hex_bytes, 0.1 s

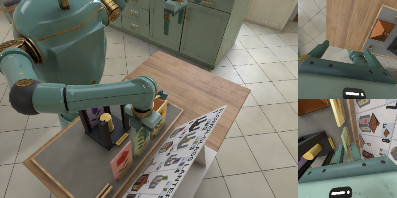R -10 611 395, 0 100 1, 81 0 -59, 24. L 119 459 850, 0 100 0, -57 0 -82, 110. Base. Camera 743, 2 74 67, 100 -2 0

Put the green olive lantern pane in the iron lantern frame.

800800800800800800FFF800800800800800800000800800800
